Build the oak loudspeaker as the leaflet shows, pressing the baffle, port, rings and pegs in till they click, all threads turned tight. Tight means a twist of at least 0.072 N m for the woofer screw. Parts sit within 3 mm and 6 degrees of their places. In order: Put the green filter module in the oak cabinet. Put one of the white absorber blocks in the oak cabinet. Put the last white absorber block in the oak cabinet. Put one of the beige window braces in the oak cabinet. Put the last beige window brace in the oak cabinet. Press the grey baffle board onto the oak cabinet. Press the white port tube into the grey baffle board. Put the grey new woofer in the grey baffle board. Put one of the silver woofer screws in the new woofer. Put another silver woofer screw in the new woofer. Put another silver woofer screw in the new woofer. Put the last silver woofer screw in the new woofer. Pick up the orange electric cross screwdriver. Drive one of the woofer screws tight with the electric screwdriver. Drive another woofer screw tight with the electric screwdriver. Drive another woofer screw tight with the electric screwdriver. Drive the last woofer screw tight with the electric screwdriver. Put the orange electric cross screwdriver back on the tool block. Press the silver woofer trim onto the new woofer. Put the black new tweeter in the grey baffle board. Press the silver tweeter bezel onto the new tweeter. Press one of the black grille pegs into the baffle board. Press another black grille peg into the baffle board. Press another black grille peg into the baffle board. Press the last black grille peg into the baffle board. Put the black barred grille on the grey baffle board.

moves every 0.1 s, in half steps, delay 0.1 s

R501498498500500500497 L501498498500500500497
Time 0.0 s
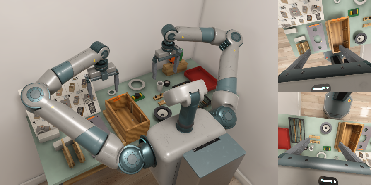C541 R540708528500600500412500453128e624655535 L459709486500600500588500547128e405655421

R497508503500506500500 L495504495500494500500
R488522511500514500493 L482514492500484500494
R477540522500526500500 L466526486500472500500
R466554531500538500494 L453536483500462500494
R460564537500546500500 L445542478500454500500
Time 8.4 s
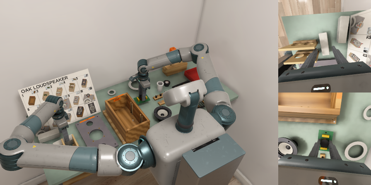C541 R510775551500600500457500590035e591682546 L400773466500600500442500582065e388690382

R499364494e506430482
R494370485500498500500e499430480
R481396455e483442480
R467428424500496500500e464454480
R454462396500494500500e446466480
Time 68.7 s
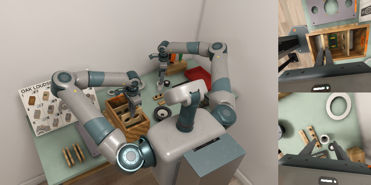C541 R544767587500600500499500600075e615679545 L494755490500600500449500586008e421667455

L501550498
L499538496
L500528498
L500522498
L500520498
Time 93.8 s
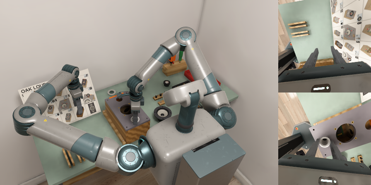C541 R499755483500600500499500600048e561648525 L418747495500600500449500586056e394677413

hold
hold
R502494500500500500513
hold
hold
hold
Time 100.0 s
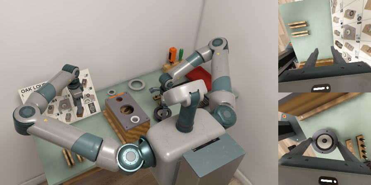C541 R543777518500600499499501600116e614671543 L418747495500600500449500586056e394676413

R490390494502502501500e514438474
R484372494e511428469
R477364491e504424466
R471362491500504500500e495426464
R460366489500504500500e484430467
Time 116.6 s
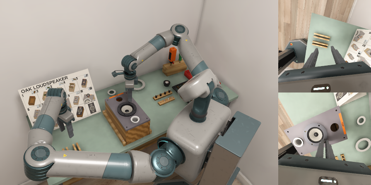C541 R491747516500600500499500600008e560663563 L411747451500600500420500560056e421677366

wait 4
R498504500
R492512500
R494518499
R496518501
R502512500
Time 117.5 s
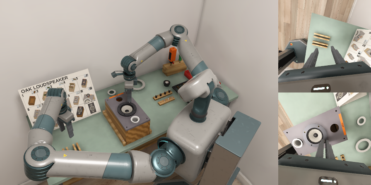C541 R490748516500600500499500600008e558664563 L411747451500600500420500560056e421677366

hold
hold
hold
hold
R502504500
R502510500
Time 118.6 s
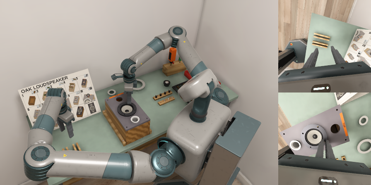C541 R490753516500600500501500600008e557666564 L411747451500600500420500560056e421677366

R502502501500534500500
R502502501500540500500
R502502501500540500500
R502502501500538500500e499490494
R502502501500536500500
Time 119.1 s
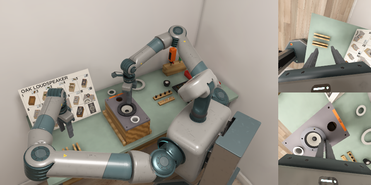C541 R490753516500600500526500596008e557665563 L411747451500600500420500560056e421677366

R502502501500528500500
R502502501500520500500
R502502501500512502500
hold
hold
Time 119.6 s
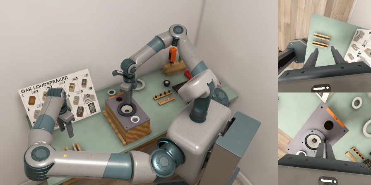C541 R490753516500600500542500591008e558663563 L411747451500600500420500560056e421677366

hold
R502502501500500500511
hold
hold
hold
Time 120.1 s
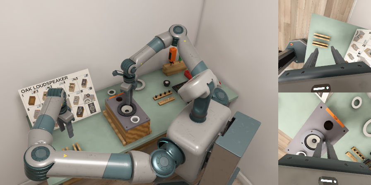C541 R490753516500600500542500591019e558663563 L411747451500600500420500560056e421677366

R502494500
R504478499
R506458501
R519444510500496500500
R539442523500492500504
R568460543500486500500
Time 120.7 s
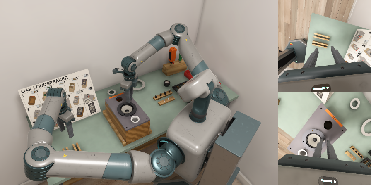C541 R490748517499600500542500591019e560660562 L411747451500600500420500560056e421677366

R593480560500482500500
R607504568500478500500e615522542
R610520570500478500504
R605538567501478498500
R600554564501480498500
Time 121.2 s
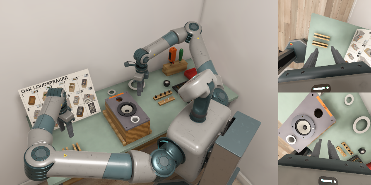C541 R508744528499600500530501595027e582662570 L411747451500600500420500560056e421677366

R595564561501480498500
R595570559500480500500e606564521
R594572557500480500500e607564515
R592574558500480500503e605562507
R592574558502482500500
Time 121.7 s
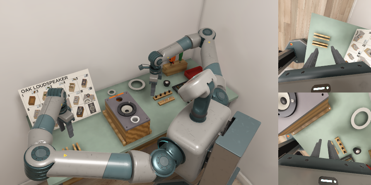C541 R527756541499600500516500599027e606675576 L411747451500600500420500560056e421677366

R590572556502482500500
R582564550502484500500
R568556543500486498500
R548546527500490498500
R526536514
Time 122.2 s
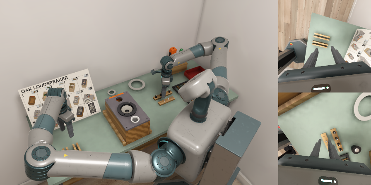C541 R547773554499600500502500600030e628689575 L411747451500600500420500560056e421677366

R512522505
R502510501
hold
hold
R501498498
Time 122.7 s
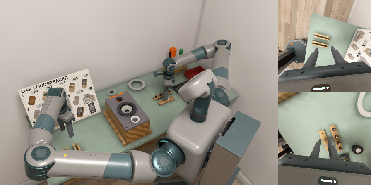C541 R550778556500600500499500600030e631692574 L411747451500600500420500560056e421677366

hold
hold
hold
R499498496
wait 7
R500510500500498500497
R500524500
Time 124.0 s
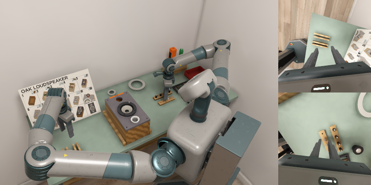C541 R550778556500600500500500600030e631692574 L411747451500600500420500560056e421677366

R502536500500500500497e489504505
R501538498
R500532498502500501497
R501524498
R500512498
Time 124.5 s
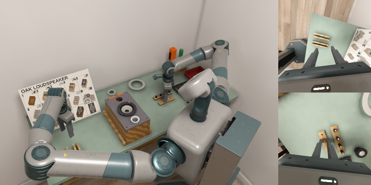C541 R550785556500600500499500600022e629693575 L411747451500600500420500560056e421676366

R501504498500500500500
hold
hold
R500498500500500500497
hold
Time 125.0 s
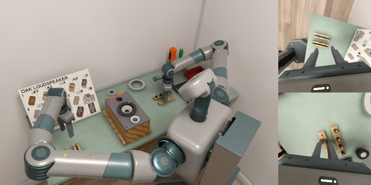C541 R550787556500600500499500600022e629694575 L411747451500600500420500560056e421676366

R502498500500500500497
R501498498
R501498498500500500497
hold
R501498498500500500497
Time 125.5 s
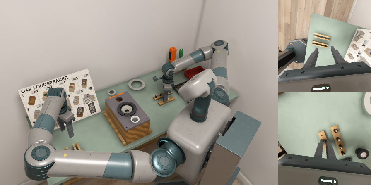C541 R550787556500600500499500600014e629694575 L411747451500600500420500560056e421676366

hold
R501498498500500500497
hold
hold
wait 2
R500482500
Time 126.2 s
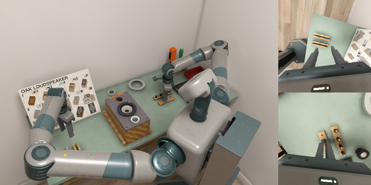C541 R550787556500600500499500600008e629694575 L411747451500600500420500560056e421676366

R500466500
R502450500
R499442494
R482430478
R461418458e448454507
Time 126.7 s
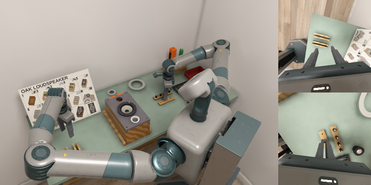C541 R550778555500600500499500600008e631692575 L411747451500600500420500560056e421676366

R440414439e416440510
R426414425e397428509
R420416419500500500500e386426503
R417418415e380426497
R419420413e380426488
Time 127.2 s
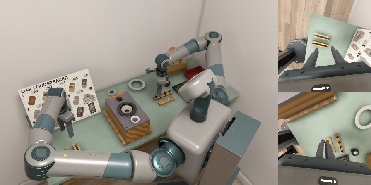C541 R537762544500600500499500600008e615680576 L411747451500600500420500560056e421677366

R417420413e380426480
R417420413e382428471
R415424414e382432465
R412438410e377442458
R409456405e371452453
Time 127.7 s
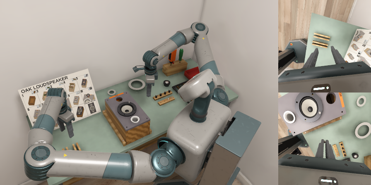C541 R517744524500600500499500600008e589663571 L411747451500600500420500560056e421677366

R406474402e365464446
R403488400e364472441
R401496399
R404502402
R415514414
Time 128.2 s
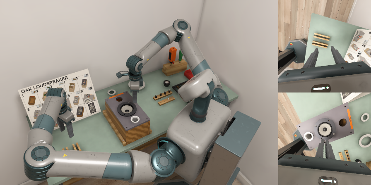C541 R496739503501600500499500600008e560654560 L411747451500600500420500560056e421676366

R434526432
R461536458
R483536481
R497526495
hold
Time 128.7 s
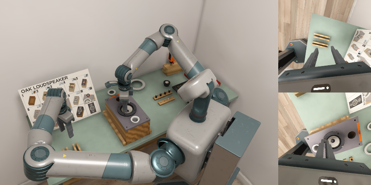C541 R484746491500600500499500600008e542656550 L411747451500600500420500560056e421676366

hold
hold
hold
hold
R504498501
R507498502
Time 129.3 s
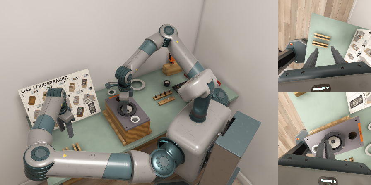C541 R484747491500600500499500600008e542657550 L411747451500600500420500560056e421676366

hold
hold
hold
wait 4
R498506500
R492512500
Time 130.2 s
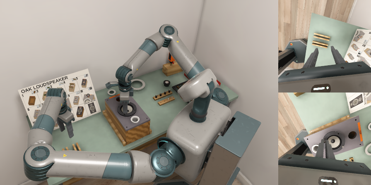C541 R485747492500600500499500600008e542657551 L411747451500600500420500560056e421676366

R494518499
R496516499e491508496
R500512500
hold
hold
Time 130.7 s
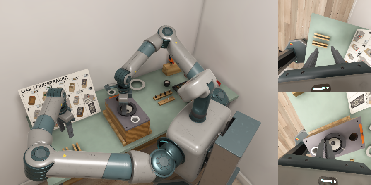C541 R483750491500600500499500600008e540659550 L411747451500600500420500560056e421677366

hold
R504504499
R504508499
R504514499
R502514501
R502510501500506500500
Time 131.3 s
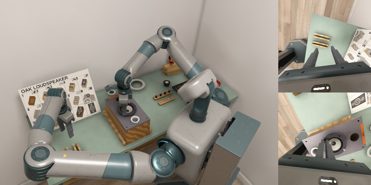C541 R484752491500600500499500600008e540659550 L411747451500600500420500560056e421677366

R502504500500516500500
R502502500500526500500
R502502500500534500500
R502502500500538500500
R502502500500540502500
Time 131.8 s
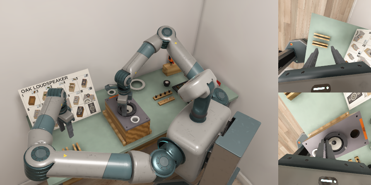C541 R484753491500600500512500599008e540659550 L411747451500600500420500560056e421677366

R502502500500540502500
R502502500500536500500
R502502500500528500500
R502502500500520500500
R502502500500512500500
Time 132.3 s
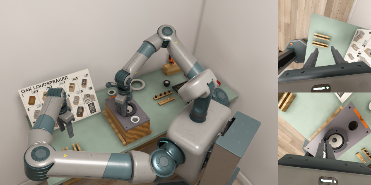C541 R483753492500600500538500593008e540657549 L411747451500600500420500560056e421677366

hold
hold
hold
R502502500499500502511
hold
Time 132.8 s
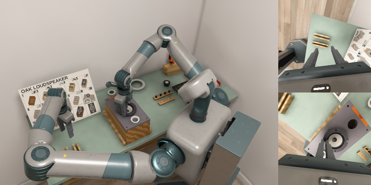C541 R483753492500600501542499591008e540657548 L411747451500600500420500560056e421677366

hold
R504498501500500500500
R504486501
R504466501e507482494
R512450507
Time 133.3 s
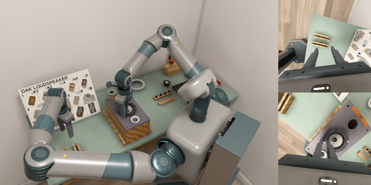C541 R483752491500600500542500591019e540657549 L411747451500600500420500560056e421677366

R529442524500496500500
R552452545500492500503
R574468568500486500500
R590488583500484500503
R600500591500484500500e618518568
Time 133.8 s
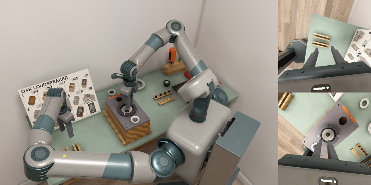C541 R492743500499600500537500593024e551652553 L411747451500600500420500560056e421677366

R601506593500484500500e622524563
R600508591500482500500e625530558
R600516589501482498504
R600526589501482498500
R595538586501484498500
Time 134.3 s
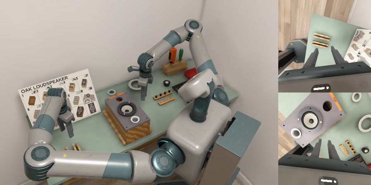C541 R513745519499600500525500597028e578657567 L411747451500600500420500560056e421676366

R593550584500484498500e620564535
R590558581500486500500e618566527
R589562579502486500500e618568520
R589564577502486500500e614572513
R587566578502484500500e613572505
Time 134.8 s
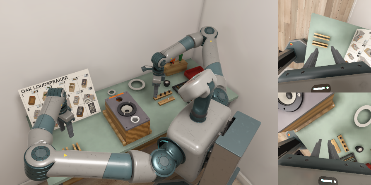C541 R533756538499600500514500599028e606671575 L411747451500600500420500560056e421677366

R587566578500484500500e614574497
R587566579502486500500e613568489
R582562575502486500503
R574556566501488498500
R557546550501490498500
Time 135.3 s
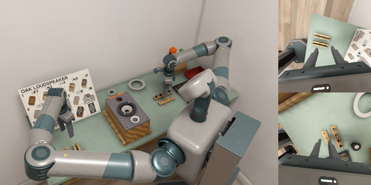C541 R551771554499600500503500600031e631687574 L411747451500600500420500560056e421677366

R536540530
R518528514
hold
R502504500
hold
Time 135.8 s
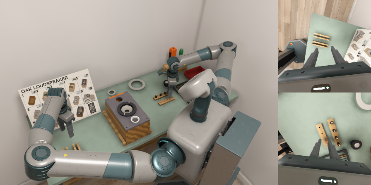C541 R557778560500600500499500600031e640693572 L411747451500600500420500560056e421677366

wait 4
R500498498
R497498497
hold
hold
hold
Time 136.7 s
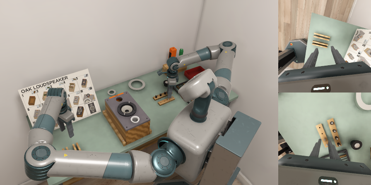C541 R557778560500600500499500600031e639693572 L411747451500600500420500560056e421677366

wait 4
R502510500500500502497
R502524500
R501536498500500500497
R500538498e489518507
R501532498500500500497e491522504
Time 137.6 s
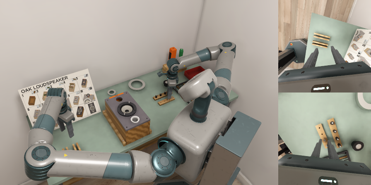C541 R557781560500600500499500600025e639694572 L411747451500600500420500560056e421677366

R502524500e499522502
R501512498
hold
R500500498
hold
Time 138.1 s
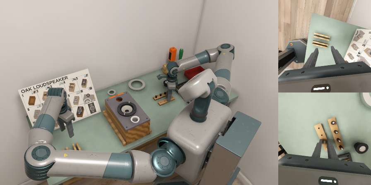C541 R557786560500600500499500600022e638698572 L411747451500600500420500560056e421677366

R500498498500500500497
R501498498
R501498498500500500497
hold
R502498500500500500497
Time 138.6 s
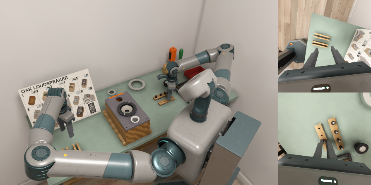C541 R557787560500600500499500600016e638698572 L411747451500600500420500560056e421677366

hold
R502498500500500500497
R500498498
R500498498500500500497
hold
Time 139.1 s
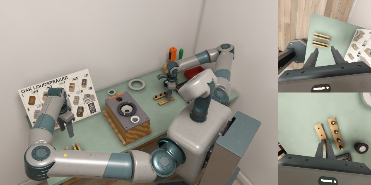C541 R557787560500600500499500600008e639698572 L411747451500600500420500560056e421677366

hold
hold
R501482498
R501466498
R501452498
R497446497
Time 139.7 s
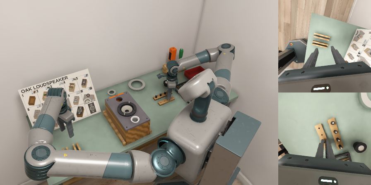C541 R557783560500600500499500600008e639697572 L411747451500600500420500560056e421677366

R480436484
R458424471
R433420455e419446522
R416424442e395436524
R406426435e375432520
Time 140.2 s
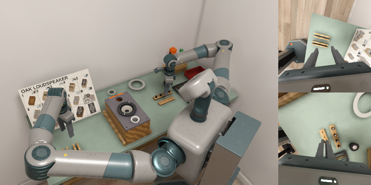C541 R549769555500600500499500600008e633692574 L411747451500600500420500560056e421677366

R403428431e374434514
R403428431e371434505
R403430433e373436496
R403430433e376438489
R401430432e376440483
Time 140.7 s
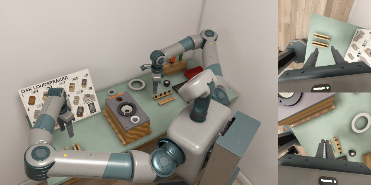C541 R528754541500600500499500600008e607677576 L411747451500600500420500560056e421677366

R401430432e378442474
R401432432e381444467
R401442432e382454463
R396452429e380460457
R394472427e375472452
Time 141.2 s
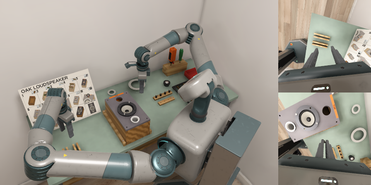C541 R506740527500600500499500600008e581664571 L411747451500600500420500560056e421677366

R389486426e374482448
R389496424e373492445
R391504426e379500443
R411522439e400512452
R438542456
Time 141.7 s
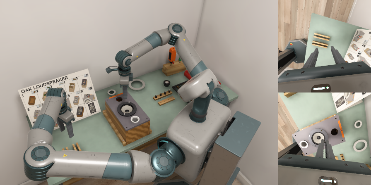C541 R482738511501600500499500600008e554659559 L411747451500600500420500560056e421676366

R468548477
R487542491
R500526498
hold
hold
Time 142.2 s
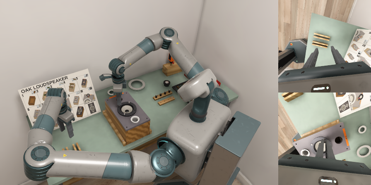C541 R475746507500600500499500600008e544664555 L411747451500600500420500560056e421676366

hold
hold
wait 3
R505500503
hold
hold
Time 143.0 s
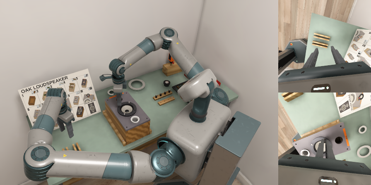C541 R476747507500600500499500600008e544664555 L411747451500600500420500560056e421677366

R504498501
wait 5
R498504499
R494510499
R494516499
R498518500
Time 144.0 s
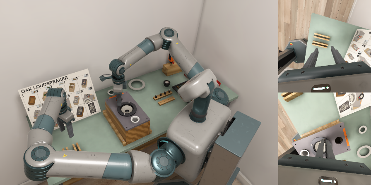C541 R475747507500600500499500600008e543664555 L411747451500600500420500560056e421677366

hold
hold
R502500500
hold
hold
